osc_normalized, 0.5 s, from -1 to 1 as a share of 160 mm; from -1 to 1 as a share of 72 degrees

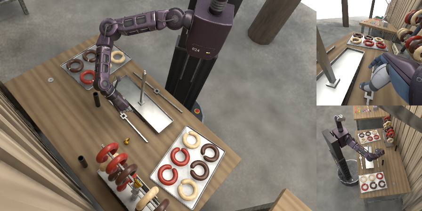R 377 -290 110, -33 32 -89, 67 74 2, 30, tips 12 10 104, 12 68 105, 6 36 63, -8 34 56, -18 33 50. Base. Camera 947 -128 1158, -51 -1 -86, -22 97 12

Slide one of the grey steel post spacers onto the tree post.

[0.377, 0.293, 0.293, -0.007, -0.001, -0.210, 0.26, 0.000, 0.000, 0.000, 0.000, 0.000, 0.000, 0.000, 0.000, 0.000, 0.000, 0.000, 0.000, 0.000, 0.000, 0.000, 0.000, 0.000, 0.000]
